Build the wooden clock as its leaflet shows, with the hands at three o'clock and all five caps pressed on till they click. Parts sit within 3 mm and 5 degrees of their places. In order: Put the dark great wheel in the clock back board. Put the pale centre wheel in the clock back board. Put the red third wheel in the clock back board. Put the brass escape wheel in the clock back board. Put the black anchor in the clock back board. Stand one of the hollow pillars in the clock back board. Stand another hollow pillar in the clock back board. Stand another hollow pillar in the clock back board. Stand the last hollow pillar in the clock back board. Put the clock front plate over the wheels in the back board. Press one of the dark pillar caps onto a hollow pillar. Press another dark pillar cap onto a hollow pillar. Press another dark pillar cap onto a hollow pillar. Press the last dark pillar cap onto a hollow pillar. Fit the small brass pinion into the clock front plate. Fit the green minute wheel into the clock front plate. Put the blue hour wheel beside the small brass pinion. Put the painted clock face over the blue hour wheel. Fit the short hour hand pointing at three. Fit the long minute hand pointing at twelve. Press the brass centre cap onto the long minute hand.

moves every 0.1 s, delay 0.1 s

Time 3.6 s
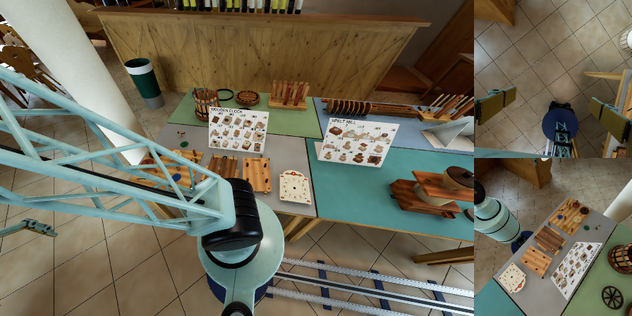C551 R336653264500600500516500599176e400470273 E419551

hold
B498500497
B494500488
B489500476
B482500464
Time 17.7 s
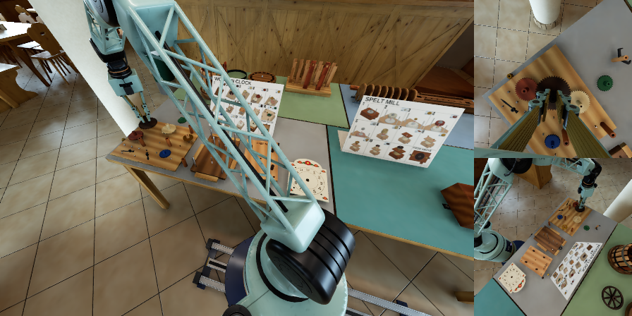C551 R373638440498600502588500547017e449503362 E470550

R540480463
R541482464
R542484464
R543485465
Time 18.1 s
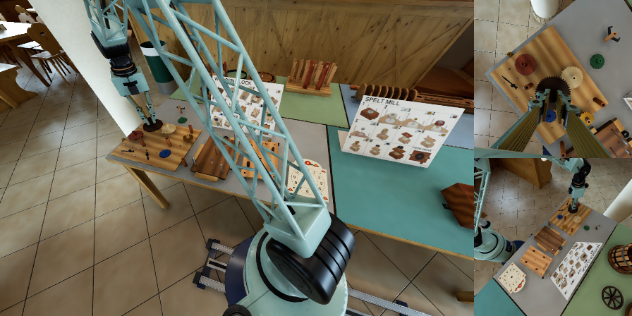C551 R389629424498600503588500547017e462484350 E470550

R544486465
R544488466
R545490465
R546492466
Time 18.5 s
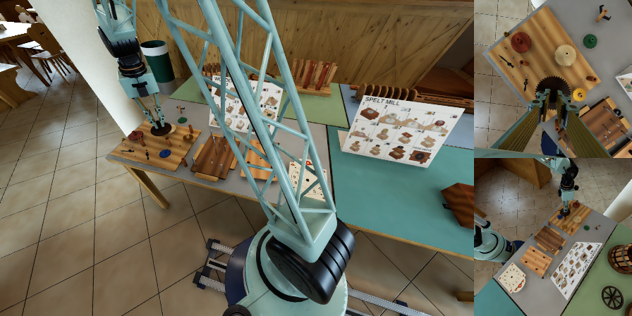C551 R407624409498600502588501547017e475469339 E470550

R546494467
R547497468
R548499469
R549503471
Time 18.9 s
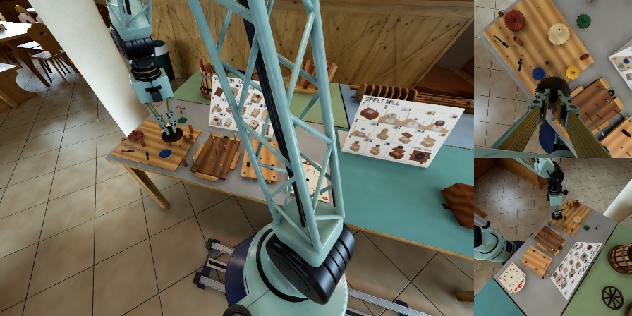C551 R426621395498600502588501547017e487458328 E470550

R550506472
R550511476
R550515479
R547521484
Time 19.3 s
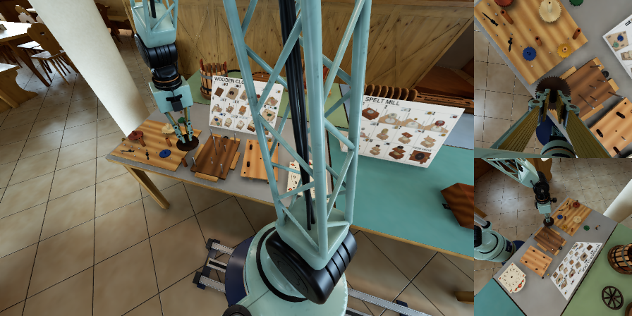C551 R447624384498600502588501547017e499452321 E470550

R542525490
R533526496
R525523500
R516517502
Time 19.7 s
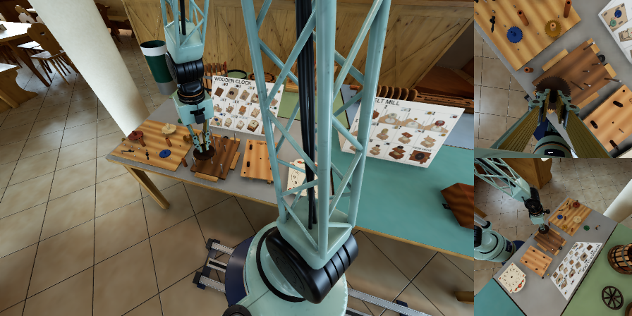C551 R465634379498600500588501547017e504451324 E470550

R509512502
R504506501
hold
hold
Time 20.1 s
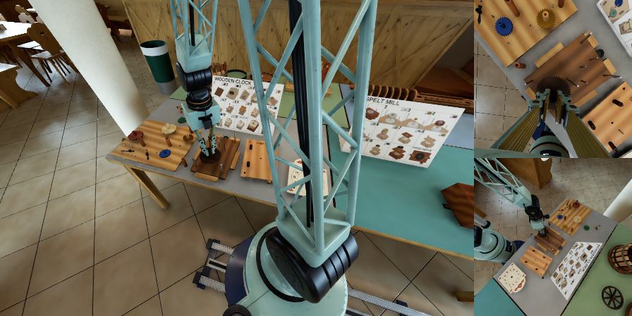C551 R470639379500600500588500547017e503453328 E470550

hold
R500503501499500500500
R501506502498500501500
R501507502
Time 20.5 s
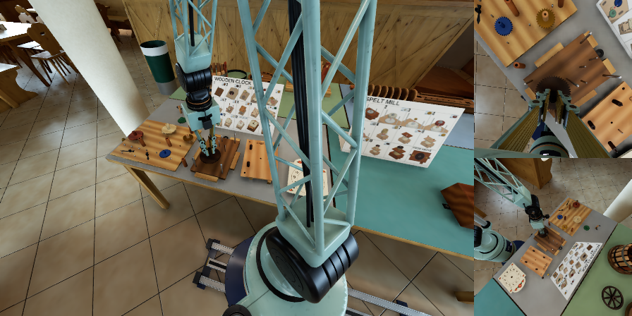C551 R469639379500600500588500547017e503454329 E470550

R501506500
R500507500
R500510500
R500516500
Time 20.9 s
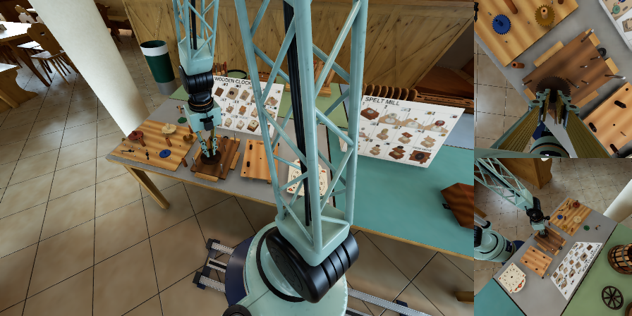C551 R470642380499600499588501547017e502455332 E470550

R500521500
R499521500
R499517500
R500511500
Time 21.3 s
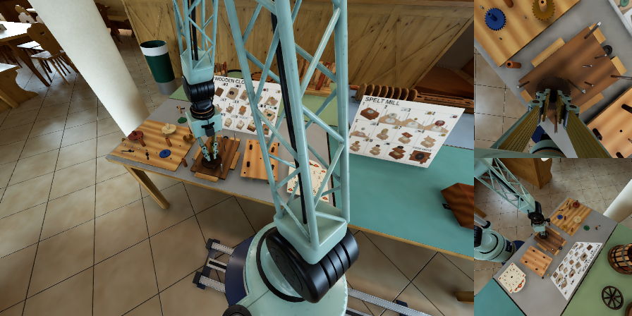C551 R470650379499600498588501547017e498459338 E470550

R500508500
R500503500
hold
hold
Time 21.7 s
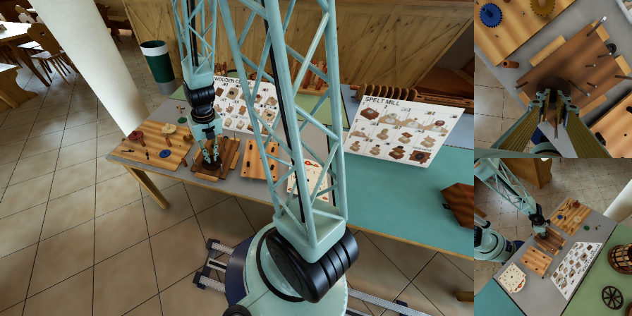C551 R470654379499600499588501547017e496461341 E470550

R499501500500500500517
hold
hold
hold
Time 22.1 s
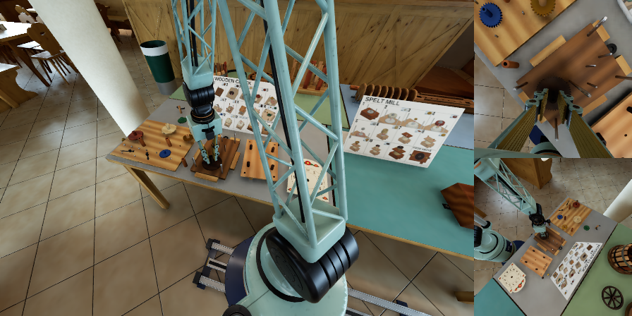C551 R470654379500600499588501547033e496461341 E470550

hold
hold
R500496500
R500488500
R500479500
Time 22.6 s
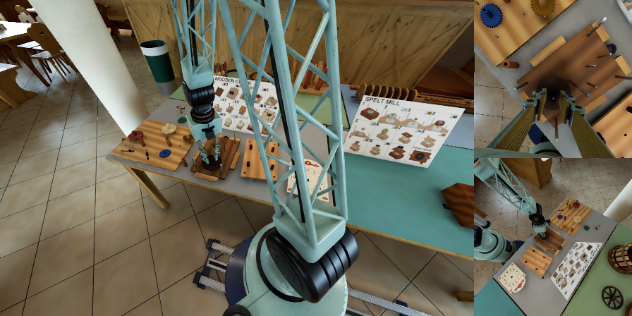C551 R470653379499600499588501547034e496461340 E470550

R500474500
R496471502
R488467505
R478468511
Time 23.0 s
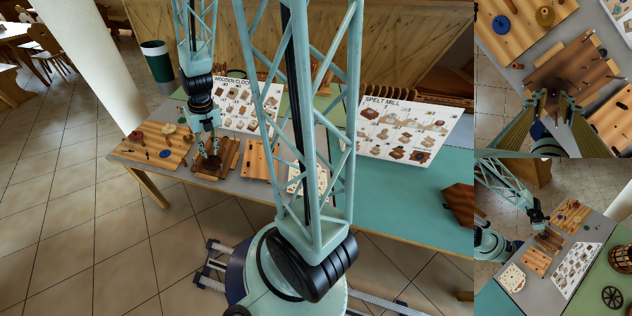C551 R469641380499600499588501547034e501456332 E470550

R467474520
R459483527
R456490530500500500500
R456497532
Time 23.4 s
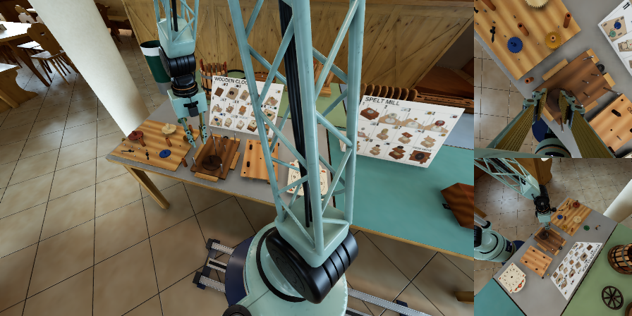C551 R455631389500600499588501547034e499454328 E470550

R456501534
R456504535
R458505535
R459507536
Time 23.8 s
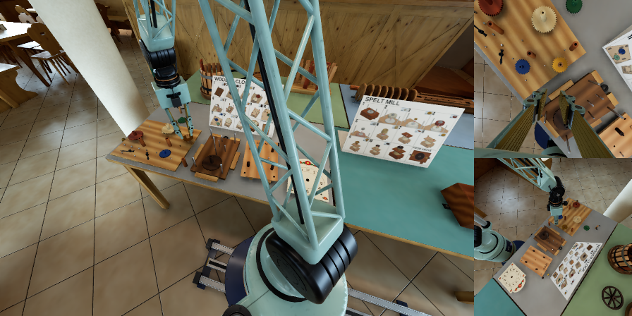C551 R437631402501600498588500547034e489462337 E470550

R458508536
R459509536
R460510537
R461511539
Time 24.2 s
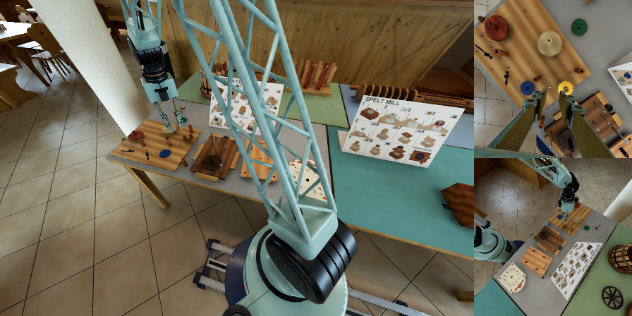C551 R420634417501600498588500547034e478472348 E470550

R462511540502500501500
R465510539
R468509537
R473508533
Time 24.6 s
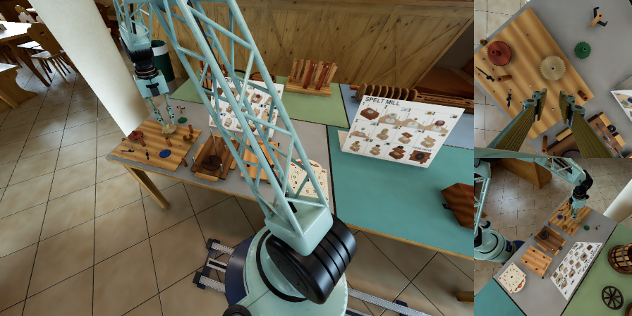C551 R405637433502600498588500547034e467486358 E470550

R478507529
R485505522503499502500
R490503516
R494502509502500502500
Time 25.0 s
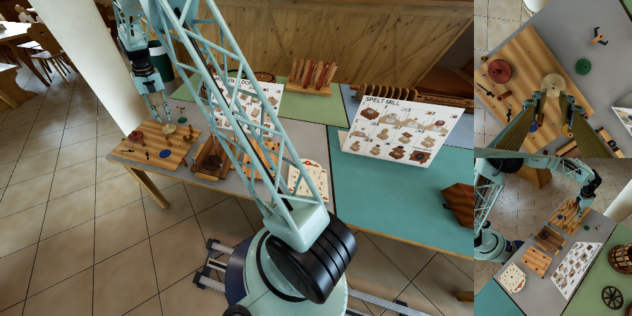C551 R397639444501600499588500548034e462496366 E470550

hold
hold
hold
R501507500
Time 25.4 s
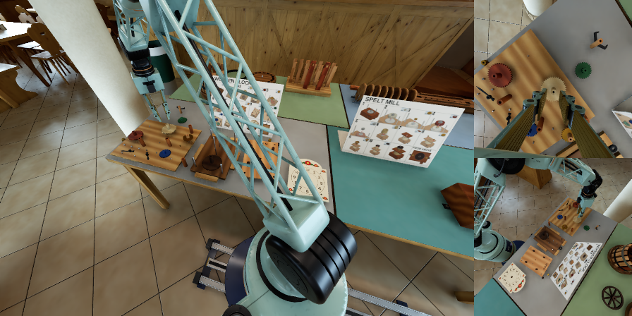C551 R396640446500600500588500547034e461497367 E470550

R501514500
R501522501501500500500
R500525500
R500525500
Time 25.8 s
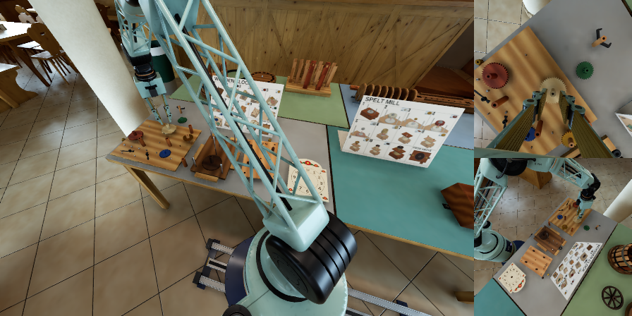C551 R396646446500600500588500547034e460499368 E470550

R500522500
R500515500
R500511500
hold
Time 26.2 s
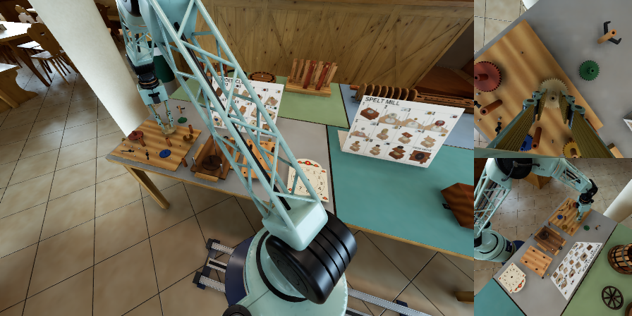C551 R396654446500600501588500547034e458503370 E470550

R500502500
hold
R500500500
R500500500500500500475
hold
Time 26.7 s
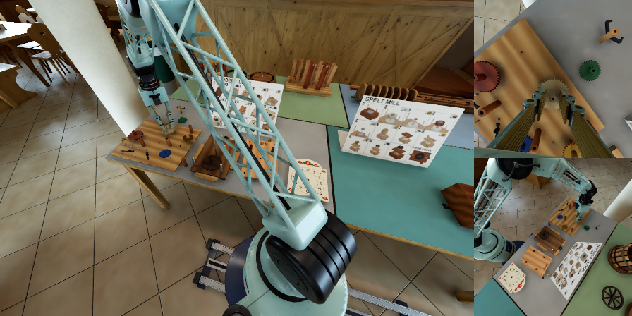C551 R396655446500600501588500547034e458504370 E470550

R500500500
hold
hold
hold
